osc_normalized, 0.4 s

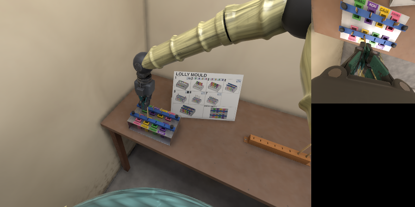R 602 273 241, -3 0 -100, -6 -100 0, 1. Base. Camera 126 30 780, 66 26 -71, 37 -93 0

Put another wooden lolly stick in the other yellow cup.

[-0.002, 0.004, -0.121, 0.000, 0.000, 0.000, 1.00, 0.000, 0.000, 0.000]
